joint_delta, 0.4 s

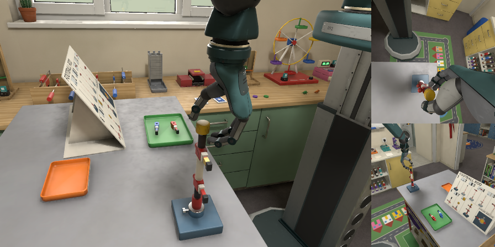R joints -15 51 89 40 -112, 594 100 1056, 36 -48 -80, -48 64 -60, 39, tips 15 20 124, 24 74 126, 6 74 126. Torso joints 866. Base. Camera 809 459 1282, -39 -79 -47, -91 42 4

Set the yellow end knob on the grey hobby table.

R511536425540915499t500500500i499501500m500500500 B500500500
